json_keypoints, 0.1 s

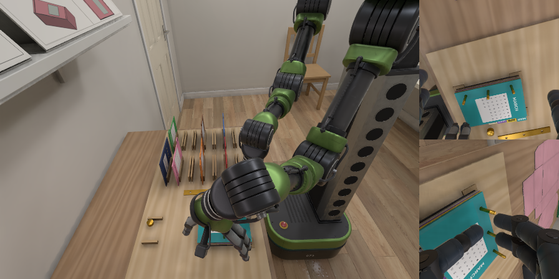R 440 444 894, 23 69 -68, 14 67 73, 11, tips 0 -15 146, 12 14 147, -12 13 146. L 527 558 963, 0 -2 -100, 94 -35 0, 126, tips 0 75 145, 12 -74 147, -12 -74 147. Base. Camera 505 800 1452, 4 -79 -62, -100 0 -7
{"right": {"points": [412.3, 361.0, 976.3, 437.5, 433.9, 883.0, 441.8, 454.9, 905.9], "thumb": [0.0, -15.0, 145.5], "index": [11.5, 13.5, 146.7], "middle": [-11.5, 13.3, 146.2]}, "left": {"points": [526.9, 560.6, 1083.1, 595.0, 532.7, 963.4, 458.1, 583.6, 962.8], "thumb": [0.0, 75.2, 145.4], "index": [11.5, -74.1, 146.5], "middle": [-11.5, -74.1, 146.5]}, "base": [0.0, 0.0, 0.000]}

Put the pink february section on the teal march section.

{"right": {"points": [424.6, 335.5, 1024.2, 444.0, 406.4, 928.1, 441.1, 429.1, 949.3], "thumb": [0.0, -15.0, 145.7], "middle": [-11.5, 13.4, 146.2]}, "left": {"points": [526.8, 560.2, 1083.3, 595.0, 532.5, 963.6, 458.0, 583.4, 963.0]}, "base": [0.0, -0.1, 0.000]}
